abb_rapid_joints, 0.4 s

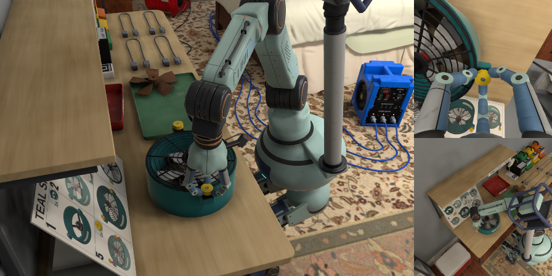R joints -50 17 81 -11 77 -19, 352 367 118, -1 -4 -100, 31 95 -4, 22, tips 0 -19 145, 18 9 146, -16 9 146. Torso joints 86. Base. Camera 529 974 772, -22 -75 -62, -96 27 1
MoveAbsJ [-50.2,16.6,80.9,-11.4,76.6,-19.5], vmax, fine, tool0;
g_MoveTo 22.4;
Set_thumb [0.0,-19.4,145.5];
Set_index [17.6,8.9,145.6];
Set_middle [-16.2,9.1,145.9];
Set_torso [85.9];
Set_base [0.0,0.0,0.0];

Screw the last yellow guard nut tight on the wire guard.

MoveAbsJ [-49.6,16.8,80.4,-10.0,77.0,12.4], vmax, fine, tool0;
g_MoveTo 7.4;
Set_thumb [0.0,-0.5,135.5];
Set_index [-8.7,-3.0,129.8];
Set_middle [8.2,-5.4,128.9];
Set_base [-0.1,0.2,0.0];
